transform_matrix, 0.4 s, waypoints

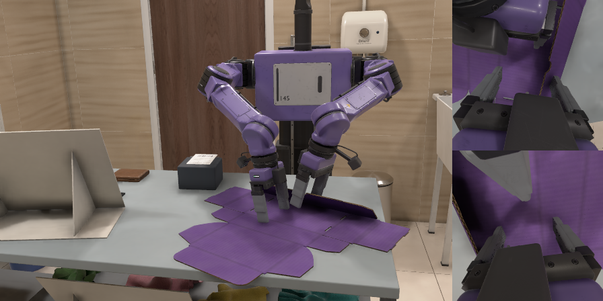R 646 -53 17, 8 16 -98, 90 -44 0, 93. L 640 32 57, -6 -26 -96, -88 47 -7, 94. Base. Camera 1769 61 493, -94 -20 -26, -19 98 -4
right matrix: 0.432 0.898 0.078 0.646 0.885 -0.439 0.156 -0.053 0.174 0.001 -0.985 0.017; gripper: 0.093
left matrix: -0.476 -0.878 -0.059 0.640 -0.841 0.473 -0.262 0.032 0.257 -0.075 -0.963 0.057; gripper: 0.094
base: 0.000 0.000 0.000

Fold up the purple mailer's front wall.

right matrix: 0.429 0.900 0.074 0.645 0.887 -0.435 0.155 -0.052 0.172 -0.001 -0.985 0.008; gripper: 0.094
left matrix: -0.479 -0.876 -0.051 0.592 -0.839 0.474 -0.268 0.058 0.259 -0.085 -0.962 0.077
